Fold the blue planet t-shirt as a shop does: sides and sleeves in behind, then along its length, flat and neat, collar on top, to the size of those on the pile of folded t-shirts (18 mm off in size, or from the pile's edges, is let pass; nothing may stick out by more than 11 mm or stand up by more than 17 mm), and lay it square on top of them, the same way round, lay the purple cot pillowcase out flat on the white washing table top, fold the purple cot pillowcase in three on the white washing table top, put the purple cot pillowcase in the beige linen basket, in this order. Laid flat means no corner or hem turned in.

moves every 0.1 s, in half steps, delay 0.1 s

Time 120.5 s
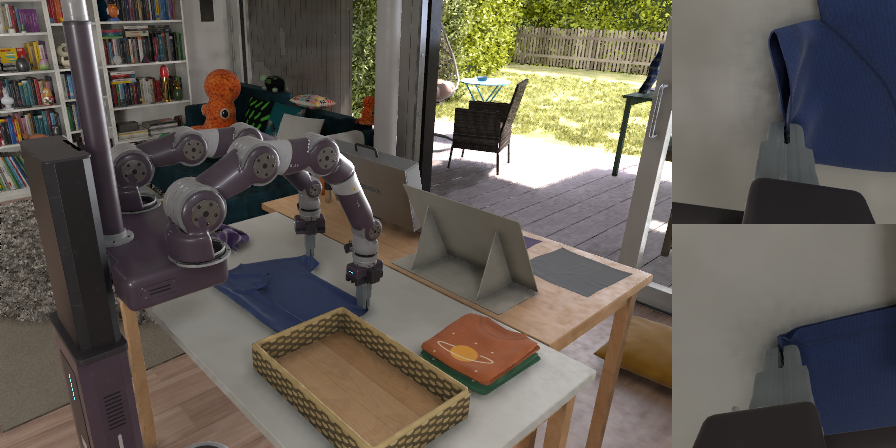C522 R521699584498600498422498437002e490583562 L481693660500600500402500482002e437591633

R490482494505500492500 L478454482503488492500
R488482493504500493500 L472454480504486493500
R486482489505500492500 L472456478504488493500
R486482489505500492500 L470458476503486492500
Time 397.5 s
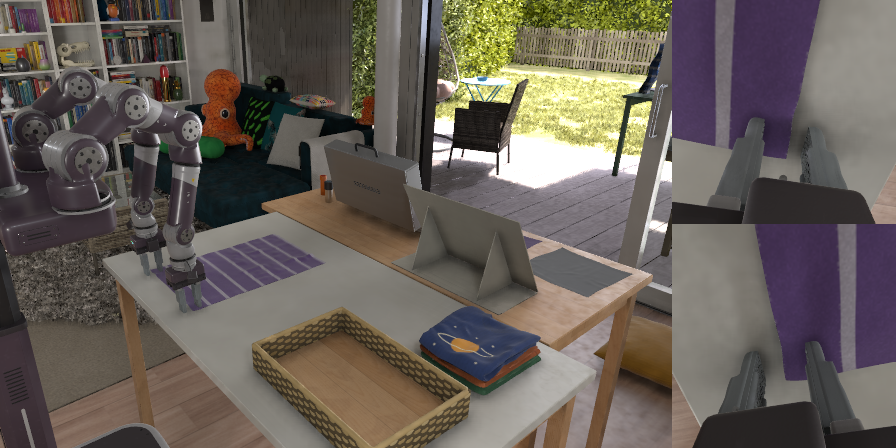C522 R400702586502600502578497563034e405576592 L359701642503600502422504438032e361575643

R510502506505500492500 L506502506505498496500
R508502505505500492492 L507502504504500493493
R511502509504500493492 L507502507503500495492
R510502506 L509502508504500498500
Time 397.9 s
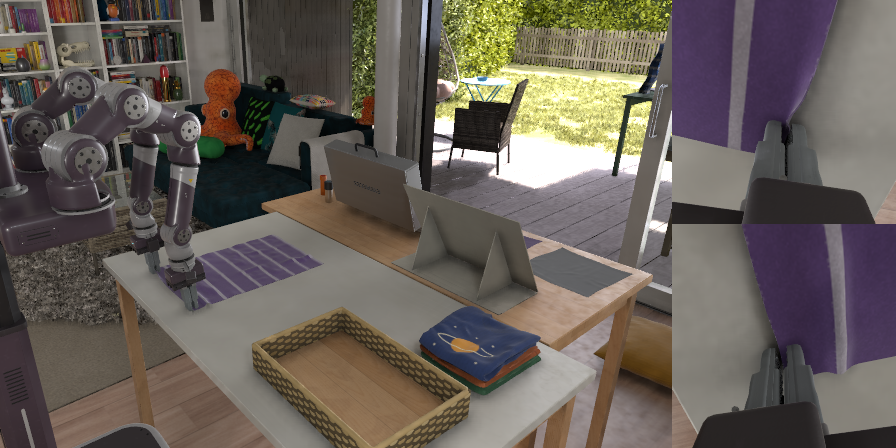C522 R401702587507600505578491562007e404576592 L360701643507600505422509438006e361575643

R511502509501500498495 L508502505503500499495
R507502504 L505502503
hold
R500502500501500498500
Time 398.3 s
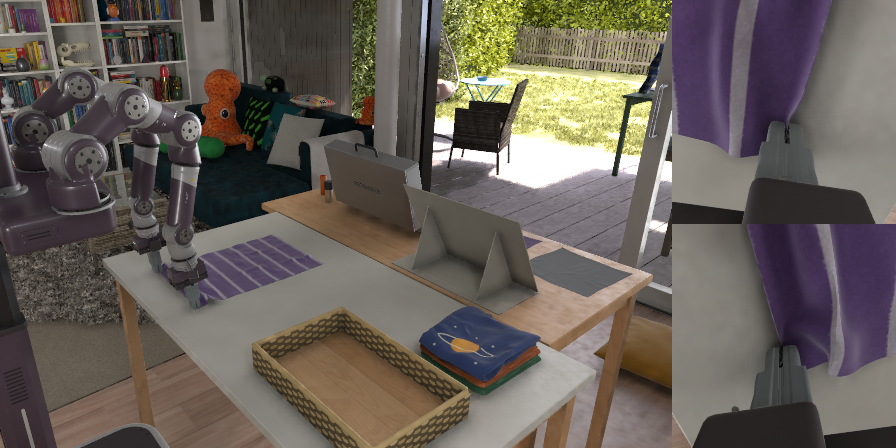C522 R403701588508600506578490562001e404576592 L361701644508599507422510438002e361575643

hold
hold
hold
hold
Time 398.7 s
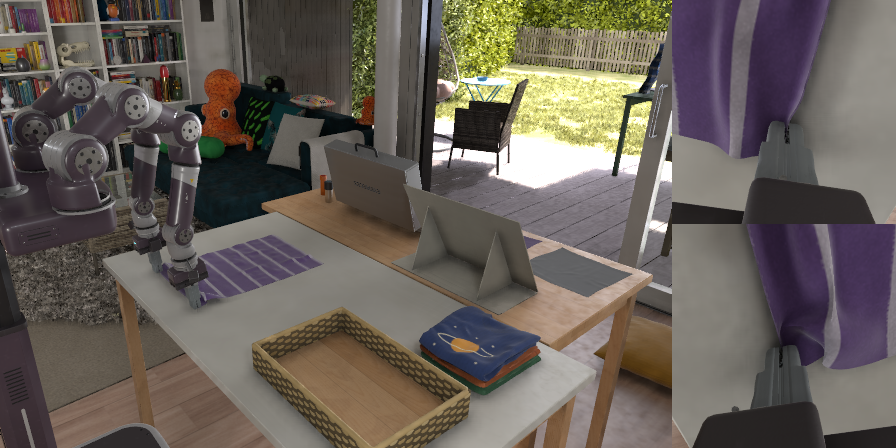C522 R403702588508599507578489562001e404576592 L361701644508599507422510438002e361575643

hold
R500494500 L500494500
R500486500499500502500 L502486501498500499500
R502474501498500503500 L503476502497500501500
R503466502498500503500 L503466502496500502500
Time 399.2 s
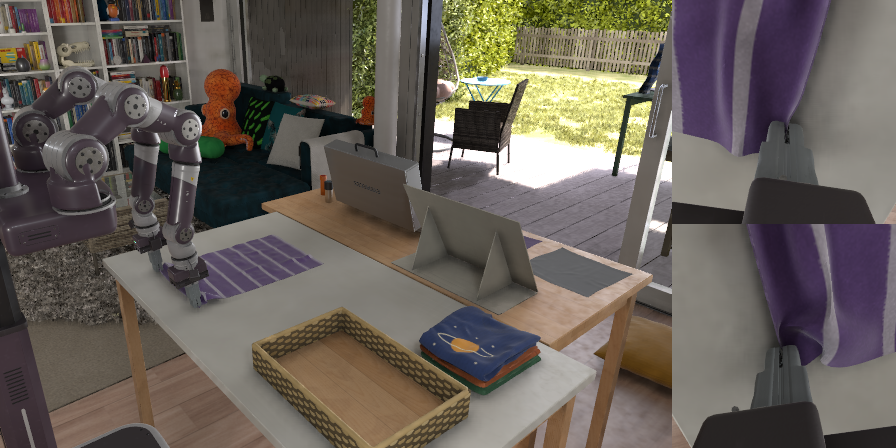C522 R404700589508600506578490562001e405574592 L362700645508600506422510438002e361574643

R506464506500500504500 L507462504495500504500
R509464508500500504500 L511462509
R514464511497500505500 L514464511498500503500
R518466513495500504500 L516468512497500505500
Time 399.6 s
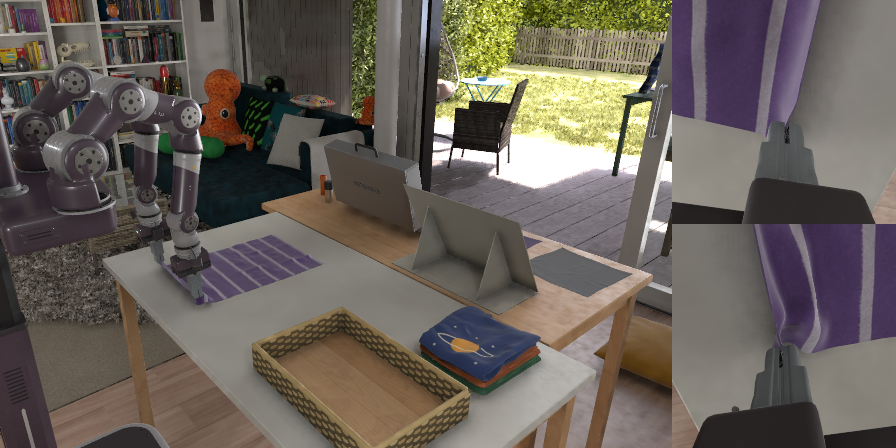C522 R405693590505600506578493562001e405566590 L363692646506600504422507437002e360566644

R520468517495500504500 L521468515497500505500
R522470518496500502500 L523470519497500505500
R523474517496500502500 L523474519497500505500
R522478518496500502500 L523478517498500503500
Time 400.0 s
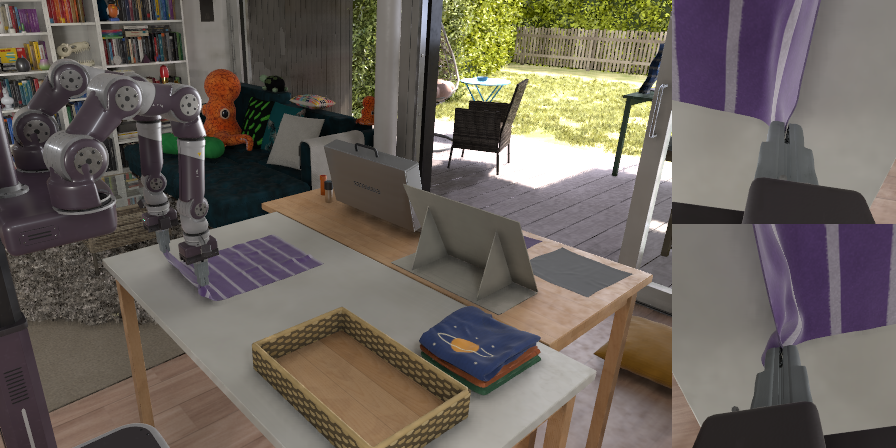C522 R410686594502600502578497562001e406559590 L368685650502600501422503437002e359559645

R518484516e510488504 L518484513
R514488511499500502500e510492504 L512488510499500502500
R507494504e506496501 L507494504
L500498500
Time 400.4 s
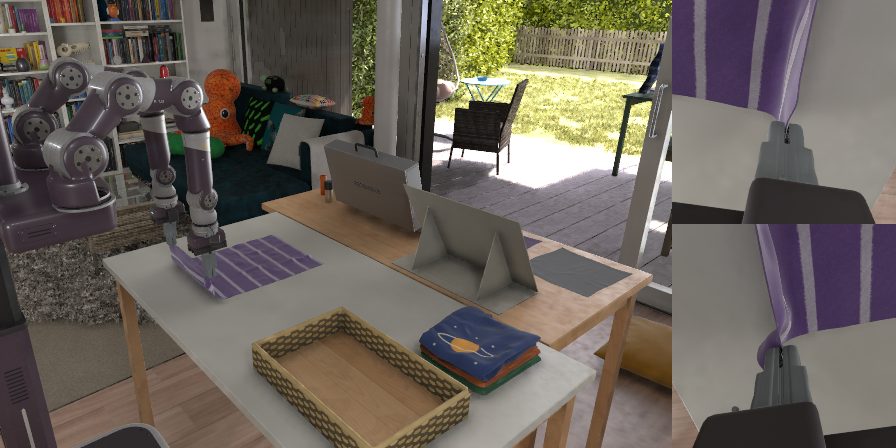C522 R414682597500600500578500562001e407555590 L372681653500600500422500437002e360556646

R498498499500500500500
hold
hold
B501500500
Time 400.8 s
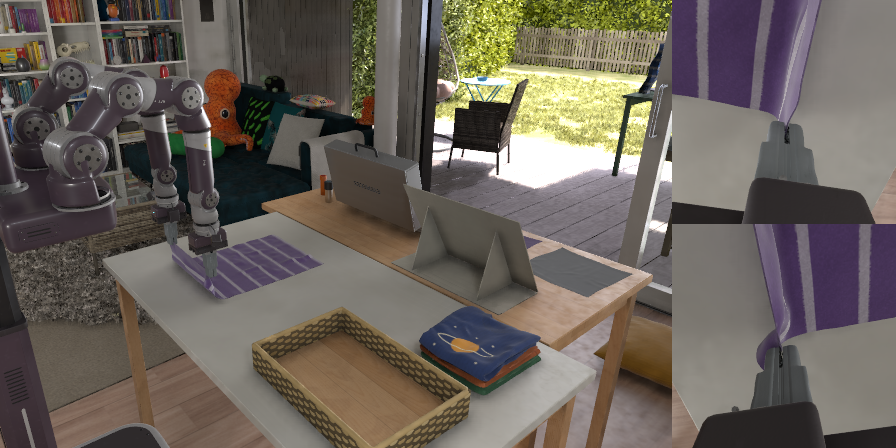C522 R414682597500600500578500562001e408555590 L372681653500600500422500437002e360556646

B507500500
B519500500
B532500500
B542500501
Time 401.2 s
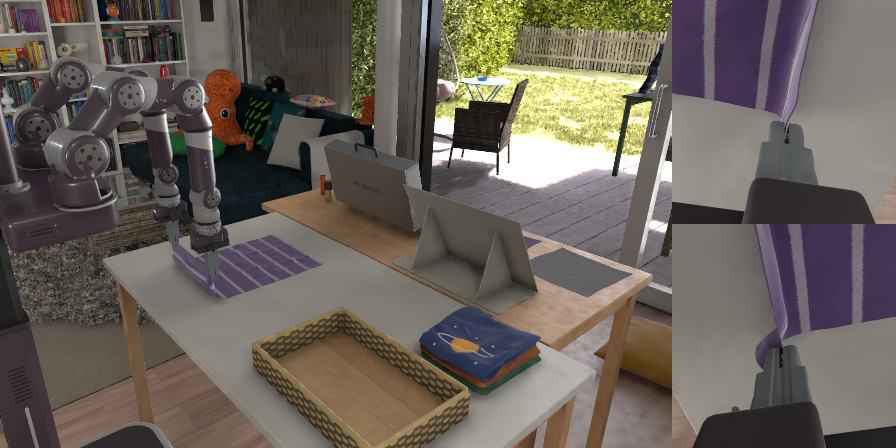C522 R416681599500600500578500562001e411555592 L375681655501600500422501437002e363556648

B549500501
B552500500
B550500500
B544500500
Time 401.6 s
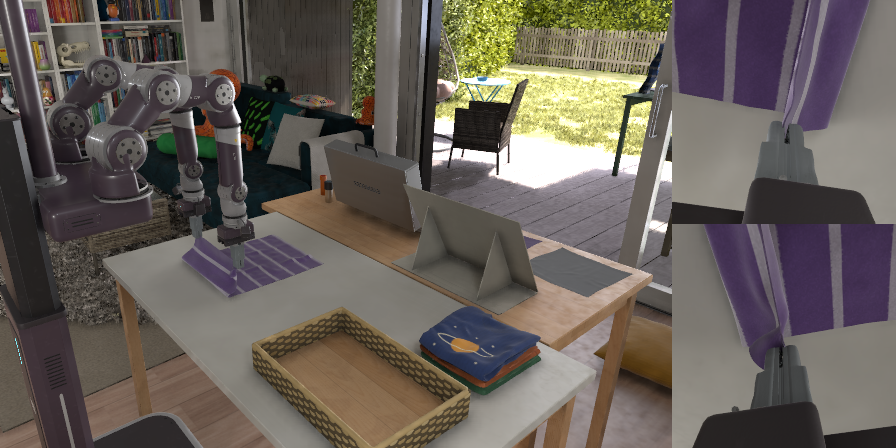C522 R434682613500600500578500562001e427555606 L392681669500600500422500437002e379556661

B536500500
B524500501
B510500501
hold
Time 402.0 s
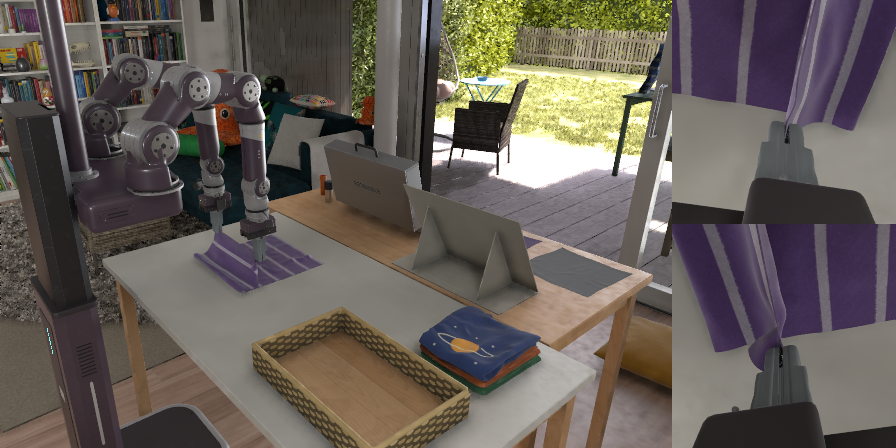C522 R446682623500600500578500563001e439555616 L404681679500600500422500437002e391556671

hold
hold
hold
hold
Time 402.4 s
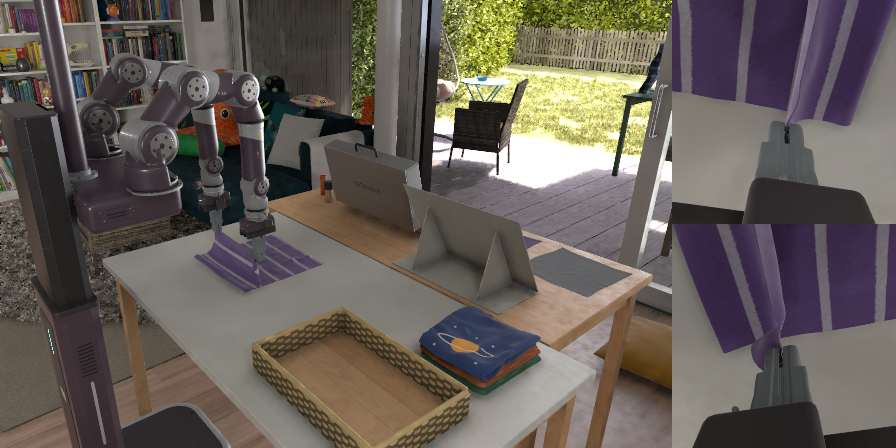C522 R445681623500600500578500563001e439555616 L403681678500600500422501437002e391556672

hold
hold
hold
R500504500496500502500e511506512 L500504500498500503500e498502499
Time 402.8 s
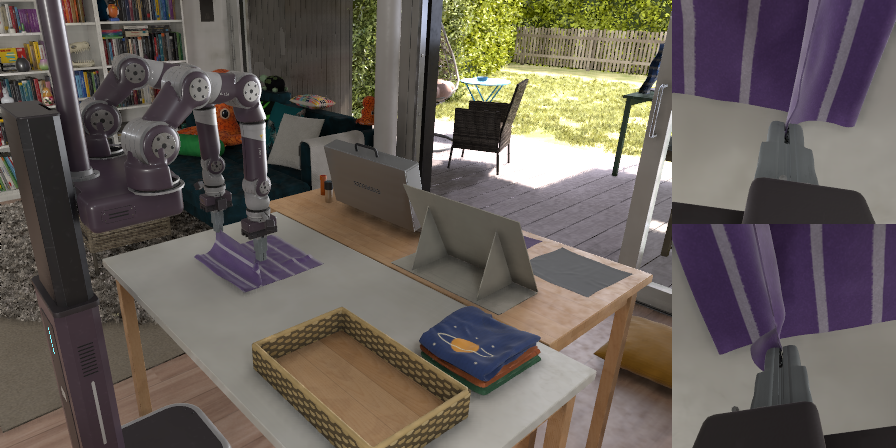C522 R446682623500600500578500563001e439555616 L404681679500600500422500437002e391556672

R505512503493500507500 L504512505495500508500e509518508
R508520505489500510500 L509520508492500514500
R509526508485500512500 L511526509489500517500
R511530509482500514500 L512530510487500520500
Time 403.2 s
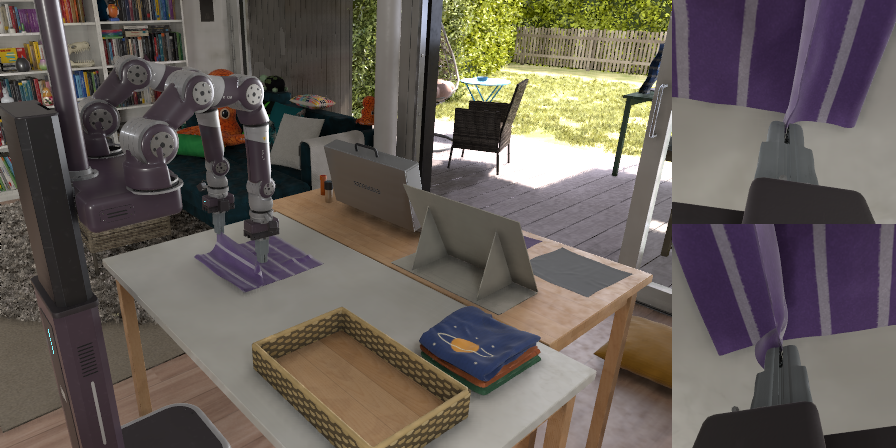C522 R447685624494600493578509562001e442561619 L406685680492600495423491437002e394562674

R511532509480500516500 L512532510486500522500
R512534507482500517500e525558520 L512534510489500521500
R514534508485500517500 L512536510488500519500
R511534509487500513500 L511534509489500517500
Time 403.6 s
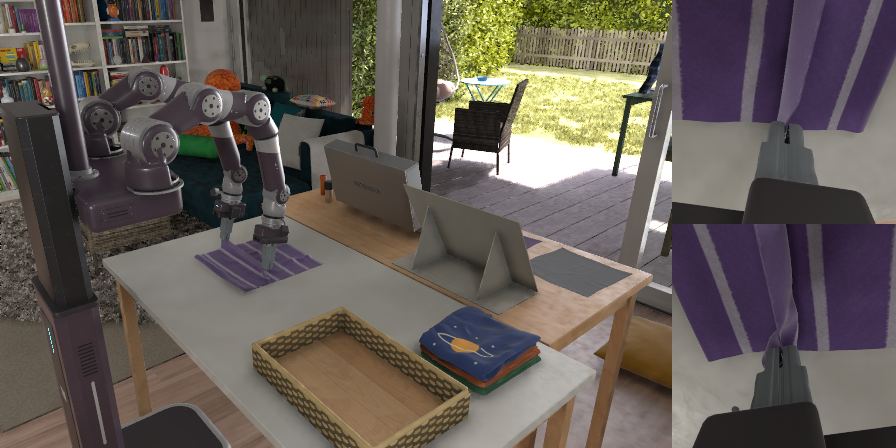C522 R450692626483597481576525560001e446570622 L408691683478597487425474439002e397573676

R509528508489500510500 L509528508492500514500
R507522504490500508500 L507522504494500510500
R505516503492500505500 L505516503496500507500
R502508501496500502500 L502508501
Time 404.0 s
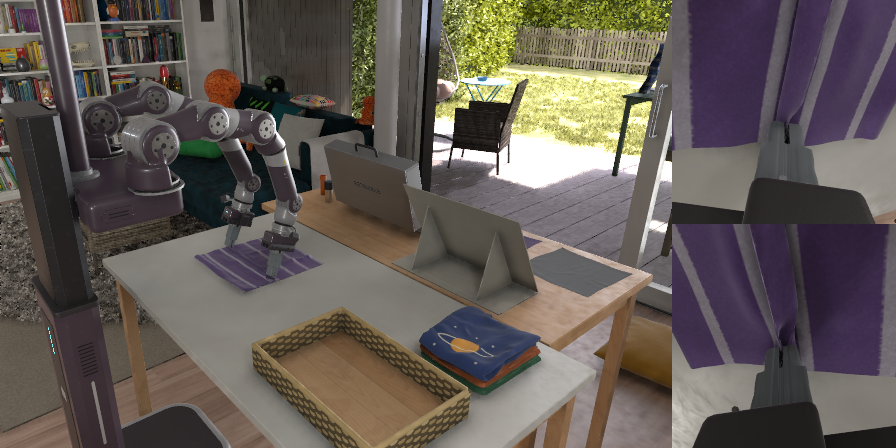C522 R452698628474592471573538557001e447583623 L411698685467592480429461441002e399586677

hold
hold
R495492497504500498500 L495490497501500498500
R490484494505500496500 L491482492502500497500
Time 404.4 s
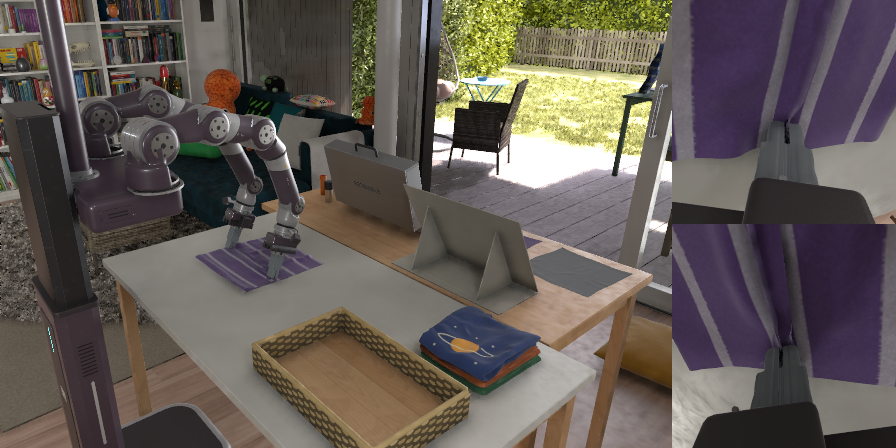C522 R453699628473591470572540556001e447585623 L411699685466592479429460442002e399589678

R484476488503500495500 L484474488503500495500
R482468484506500494500 L481470486504500493500
R478464482506500494500 L478464482504500493500
R475462480506500494500 L475462480504500493500
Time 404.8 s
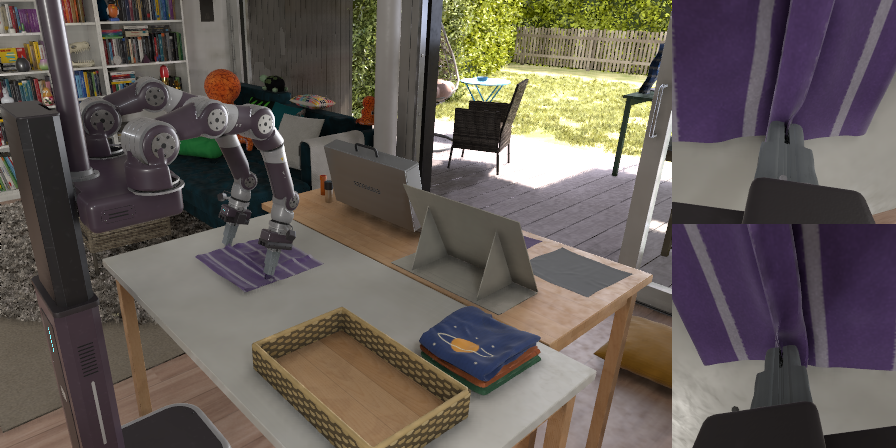C522 R450695626476593474574535558001e447576623 L409695683470594482428465441002e399580677

R473462479507500493500 L473462479506500494500
R472464478507500493500 L472462478506500494500
R472464478506500494500 L470464476504502493500
R470466476506500494500 L470466476505502492500
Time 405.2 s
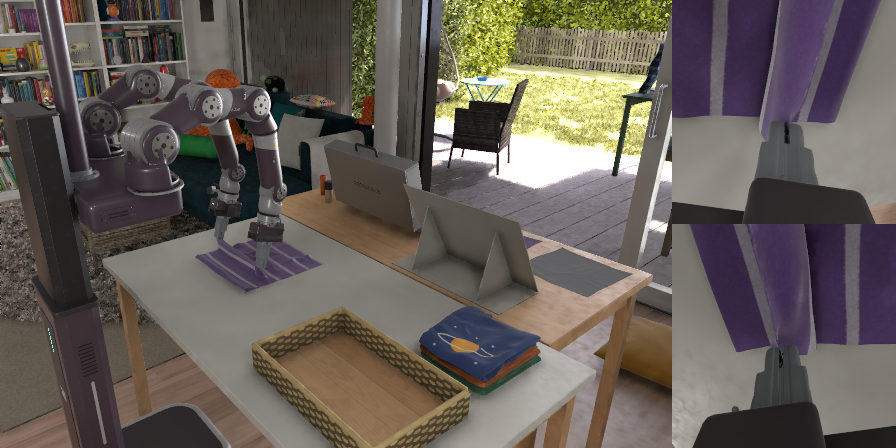C522 R444687622482596479575528560001e444564622 L403687678475596486426472439002e396567674

R468468475506500494500 L470466476505500492500
R468468475506500494500 L468468475504500493500
R468470473506500494500 L468470473504500493500
R468470473506500494500 L466470472504500493500
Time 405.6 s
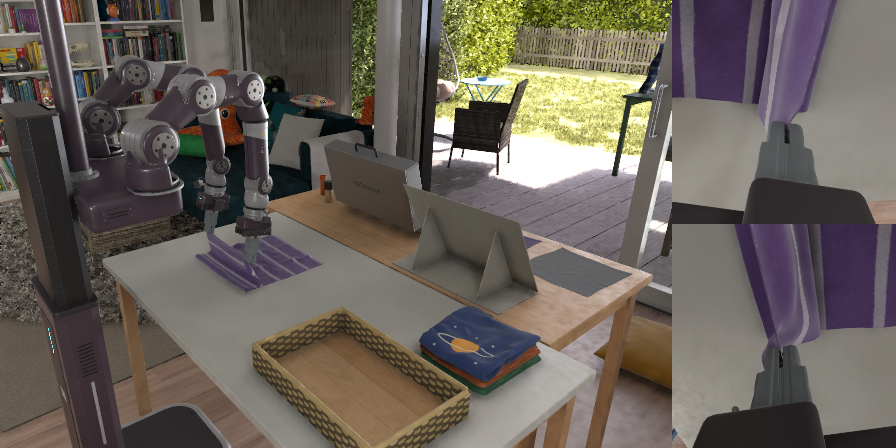C522 R438680617487598484577521561001e441554620 L396679673482598490424479439002e393556671

R466474472506500494500 L465474473504500493500
R463480469506500494500 L463480472504500493500
R459490467505500496500 L459490467503500495500
R459498467505500496500e494500501 L459496467503500495500e482494479
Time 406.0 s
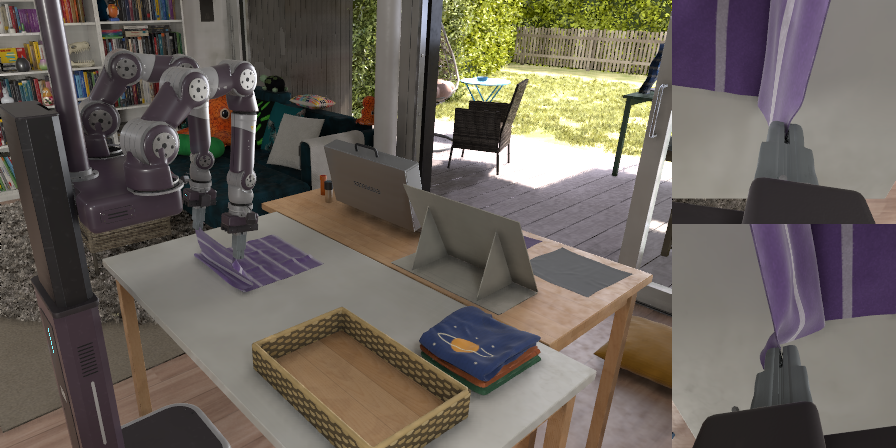C522 R430674611491599489577514562001e436548619 L389674667487599493423486438002e389549667

R477498481 L477496481
R498494499 L498494499
R519494514496500502500e499496497 L518494516499500502500e517498515
R533500526495500504500e515498495 L533500526498500503500e522504521
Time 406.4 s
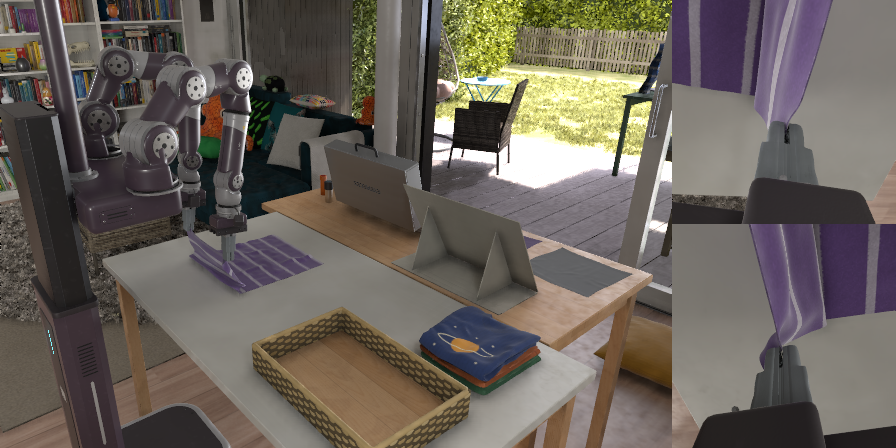C522 R425674607493599491578511562001e435548619 L384673663490599495423489438002e387547664

R537512528495500504500e522512502 L537514528497500505500
R533522526494500506500e526526514 L535524527496500507500e506516509
R529526525494500506500e525532516 L530526524496500507500
R527530524494500506500 L527528524496500507500e523540519
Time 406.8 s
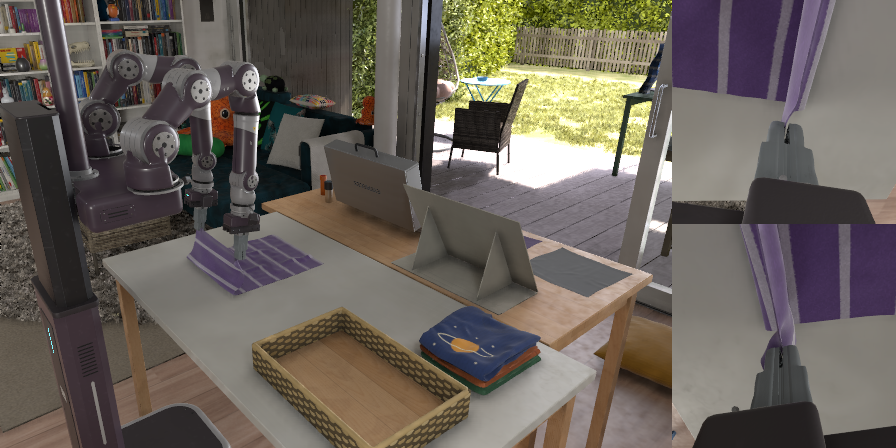C522 R433676613489599487577517562001e439550620 L392676669485599492423483438002e390551669

R527530521494500506500 L528530522496500507500e528540522
R527530521494500506500 L527532521496500507500
R527532521493500507500 L525532520495500508500
R528532520491500506500 L525532520495500508500
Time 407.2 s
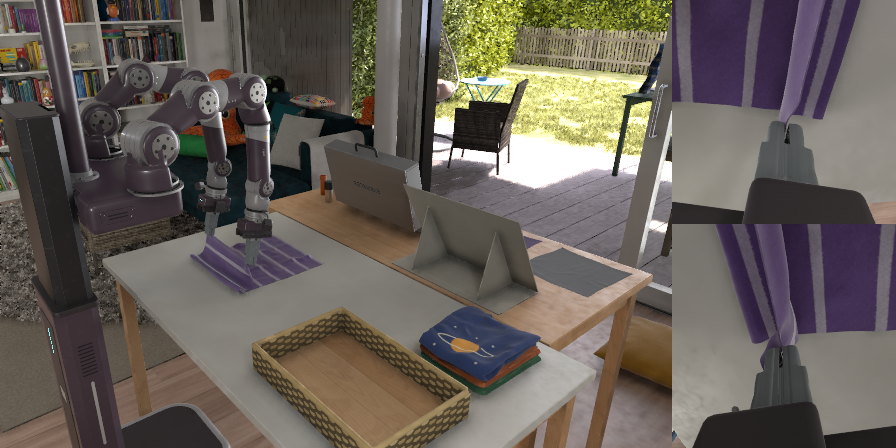C522 R440683618484597482576524561001e443559622 L398683674479597488424476439002e395560673

R526532519491500506500 L525532520495500508500
R525532520493500507500 L525532520495500508500
R525532520493500507500 L525534520495500508500
R525532520494500506500 L525532520496500507500
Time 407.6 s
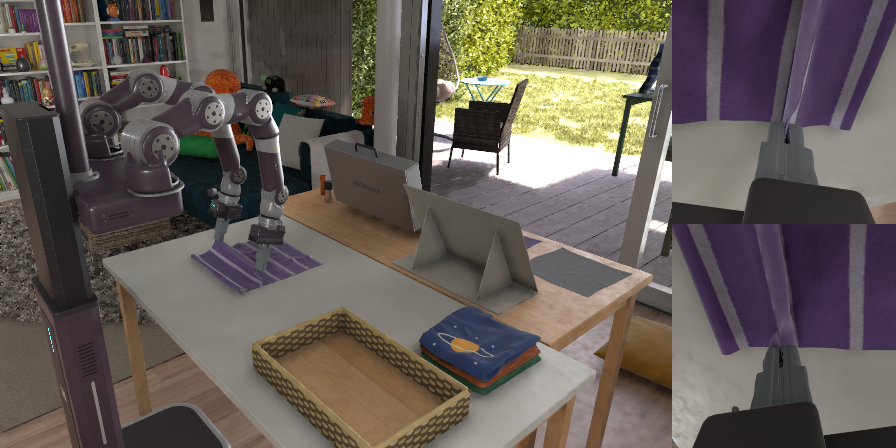C522 R446691623478594475574533559001e446570623 L404690679472594483427467440002e398572676

R523530519494500506500 L524528518496500507500
R521524515495500504500 L521524515497500505500
R516518512 L516518512498500503500
R512512510499500502500 L511512509
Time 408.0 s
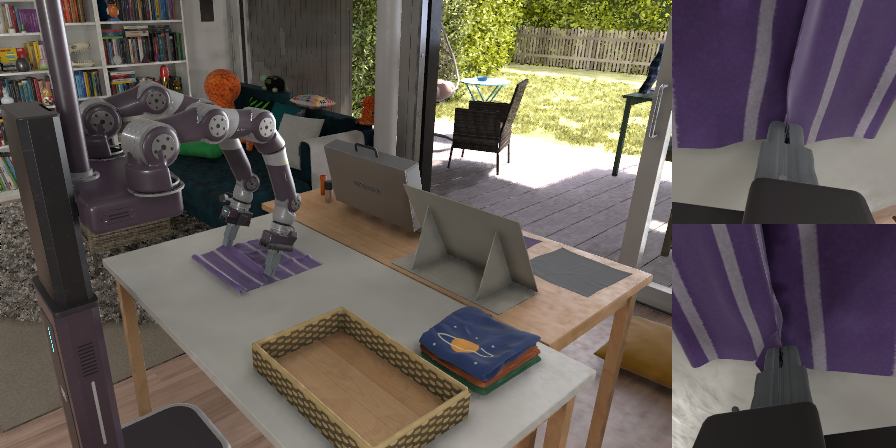C522 R451697627473592470572539557001e447581623 L410697684466592480429461442002e400584677

L504506505
R500500500 L501500503500500500500
L500498500
hold
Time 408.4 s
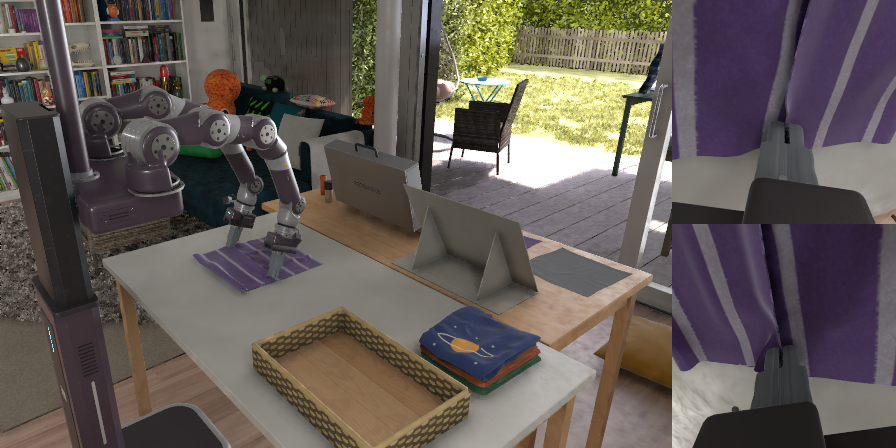C522 R453699629472591470572541557001e448585623 L412699685466592479429460442002e400588678

hold
hold
R500498500
hold
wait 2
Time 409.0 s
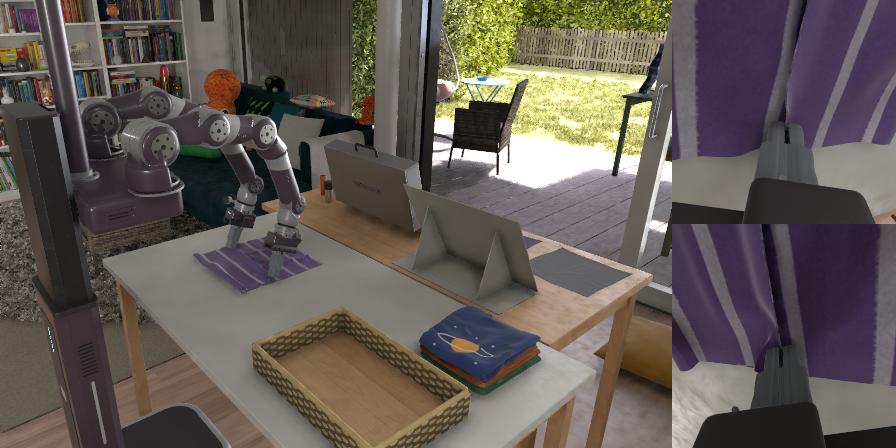C522 R453699629473591470572540557001e448585623 L412699685466592479429460442002e400588678

R502496501502500497510 L500496500501500498510
R505494503506500494519 L505494503503500495518
R507496504510500492500 L507496507506500490500
R507496507512500489500 L509498508510500485500
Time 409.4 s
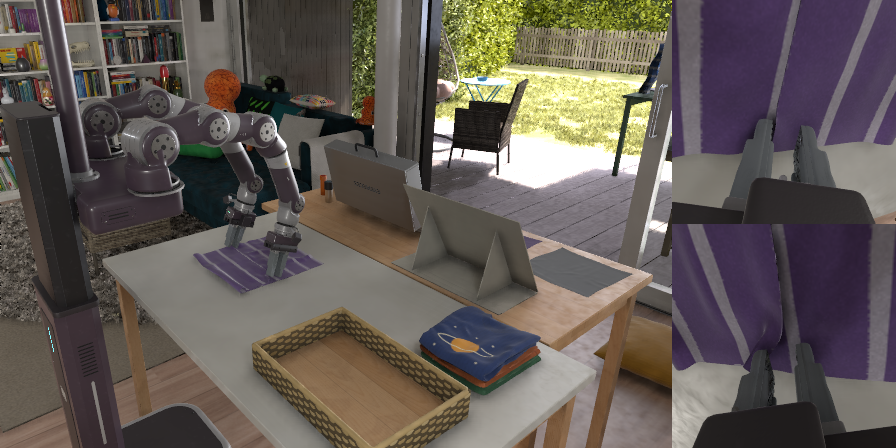C522 R454699630475593473573536558020e448583623 L413698686468593481428463441020e400587678

R509498508516500486500 L507498507512500481500
R511500509521500482500 L507500507514500478500
R510506506522500481500 L510504506516500475500
R508506505521500482505 L510504506515500476505
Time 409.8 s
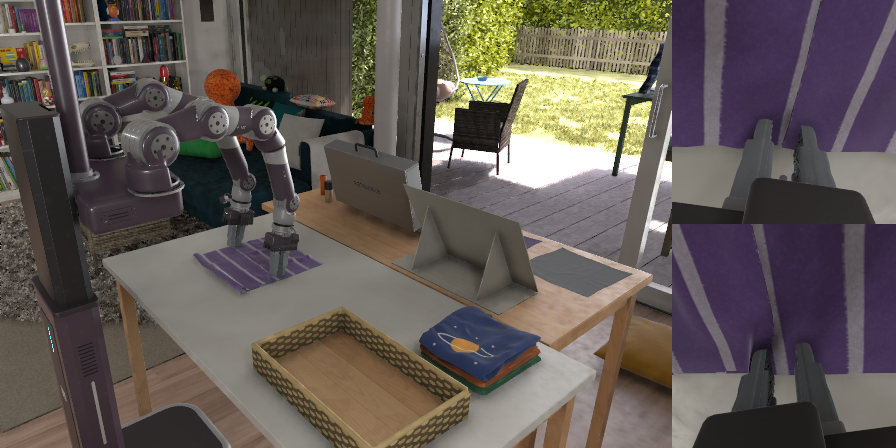C522 R457700632488599487577517562020e448577622 L415699688485599491423483438020e398580677

R505498503516500486500 L506498506511500483500
R503488502511500490509 L502488504507500488503
R501476503506500494500 L502478501504500493500
R500468500502500497500 L500470500502500497503
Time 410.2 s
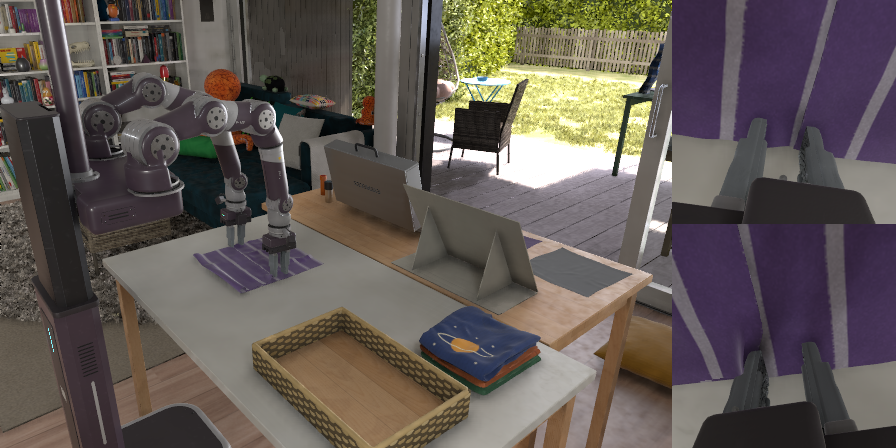C522 R458699633496600496578506563029e448575622 L416698689495600497422494438028e397577677

R500468500501500498500 L498468499502500497500
R500470500501502498505 L500468500502500497503
R500470500502500497500 L500470500501500498500
R498470499504500498503 L500472500501500498500
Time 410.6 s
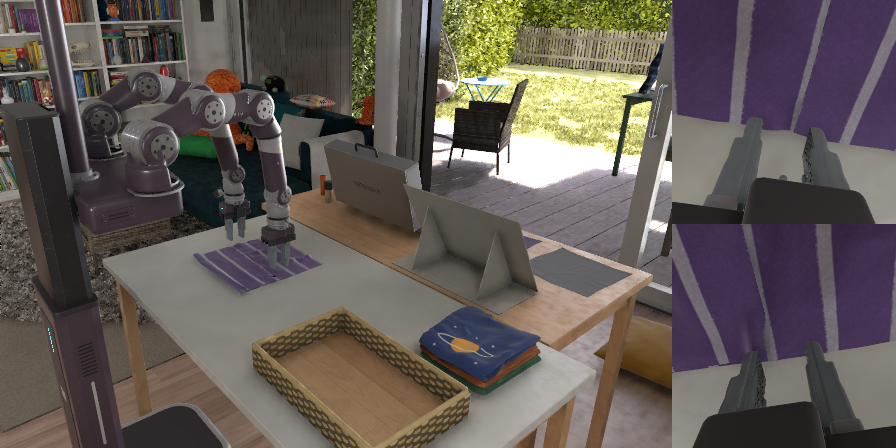C522 R458692633498600497578503562034e447568621 L417691689497600499422497437034e396570677

R498470499 L500472500
R500472500501500498500 L500470500501500498505
R500474500 L500472500502500497500
R500476500501500498503 L500476500
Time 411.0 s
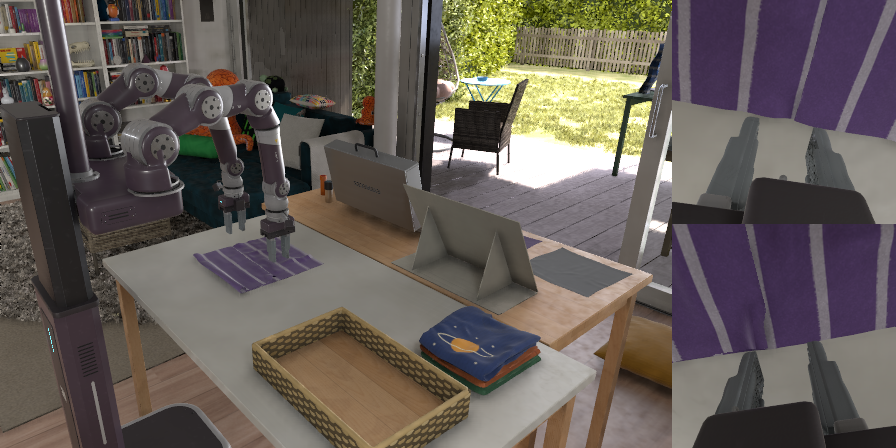C522 R458686633499600499578501563037e446562620 L417685689499600500422499437039e395564676

R500480500 L500482500
R498486499 L499486497500500500500
hold
hold
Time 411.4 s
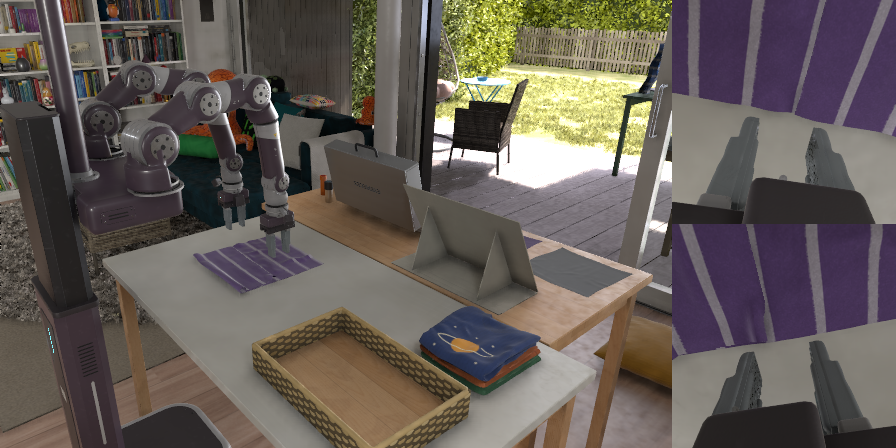C522 R458682633500600500578500563040e445558620 L417682689500600500422500437039e394561675

hold
hold
R497504498503500499500
R493508496504500498500
R491514492503500495500
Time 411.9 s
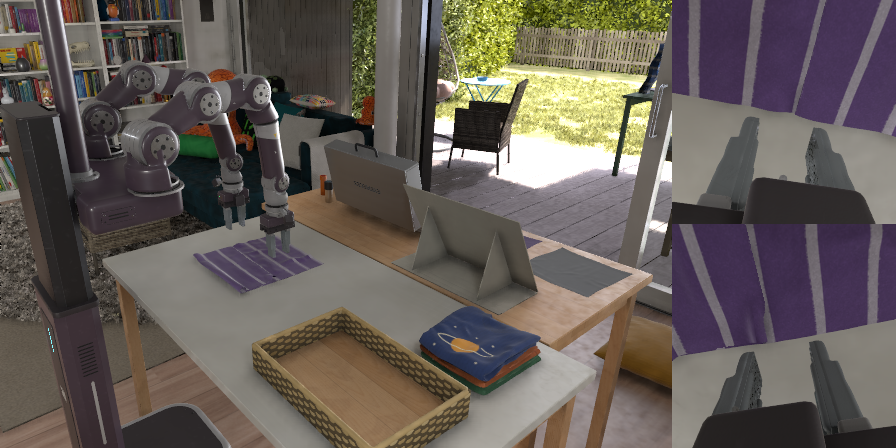C522 R458683633500600500578500563040e446558620 L417682689500600500422500437039e394560675

R491518492503500495497
R490522494503500495500
R489526495503500495500
R492526495504500493500
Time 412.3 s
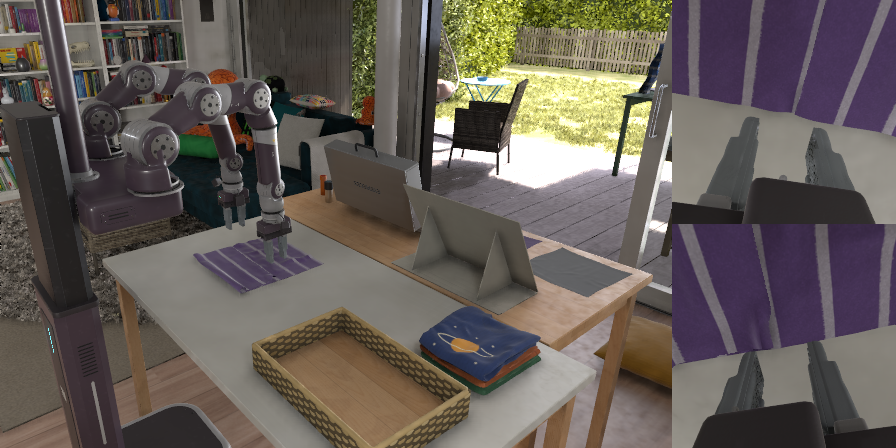C522 R457687632503600503578496563037e445561620 L417682689500600500422500437039e394560675

R493526496505500492497
R495526497504500490500 L498498499
R497526498503500492500
R498528499
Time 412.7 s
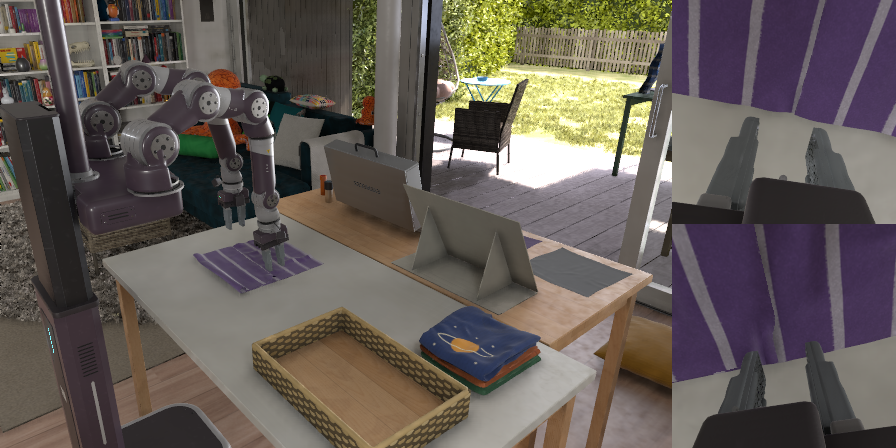C522 R455693631508600506578490562034e444567620 L417682689500600500422500437039e394560675

R501530498503500499500
R506522501
R508512503501500498500
R507506504e453526447
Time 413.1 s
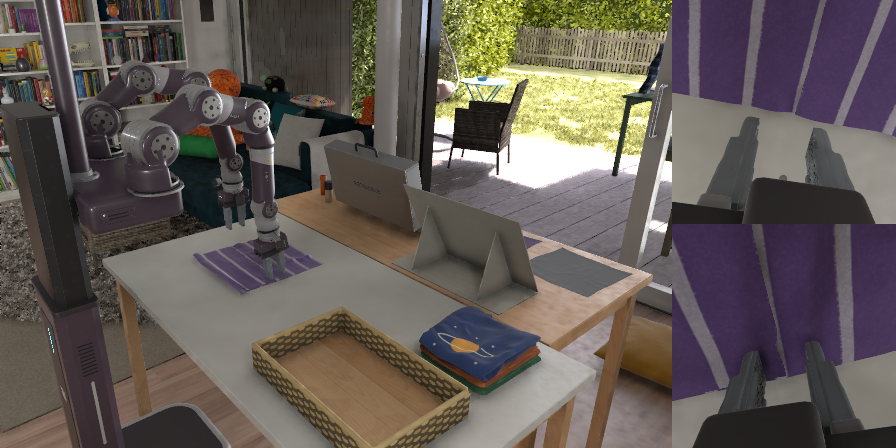C522 R456700632509599508577488562034e444574620 L417682689500600500422500437039e394560675

R510500506
Re456520449
Re455518448
Re454518450
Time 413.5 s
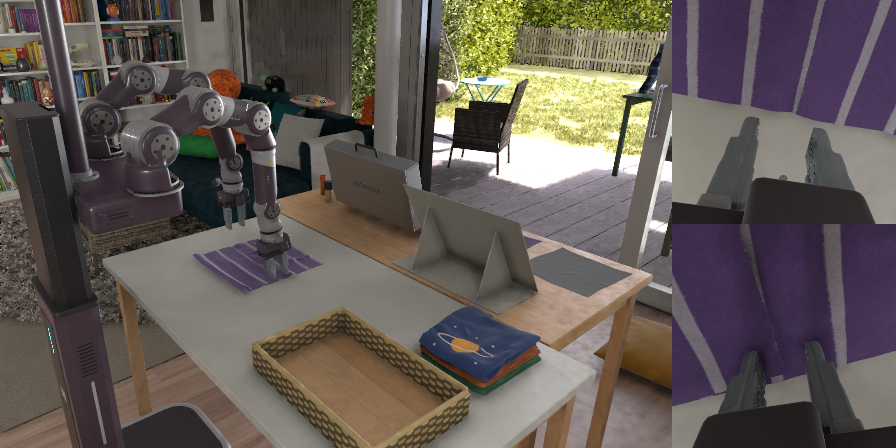C522 R458700633510599508577488562034e445575620 L417682689500600500422500437039e394560675

Re454518450
hold
hold
R498488499 L502498501
R498474499501500503500 L505496503
